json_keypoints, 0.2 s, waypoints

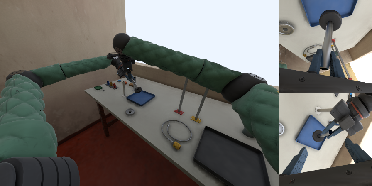R 624 431 1129, 58 33 -75, 51 56 65, 90. L 714 472 1029, 10 -72 -69, 82 -34 47, 19. Camera 139 56 1290, 75 45 -47, 52 -86 0
{"right": {"points": [553.9, 391.9, 1218.6, 595.5, 400.2, 1093.6, 651.8, 462.0, 1164.5]}, "left": {"points": [702.5, 558.2, 1112.3, 730.4, 465.6, 1038.6, 698.4, 478.7, 1020.4]}}

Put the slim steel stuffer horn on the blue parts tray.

{"right": {"points": [554.0, 391.9, 1218.6, 595.7, 400.2, 1093.7, 651.9, 462.1, 1164.7]}, "left": {"points": [745.0, 540.2, 1108.4, 754.1, 457.5, 1021.3, 736.3, 465.0, 1014.7]}}
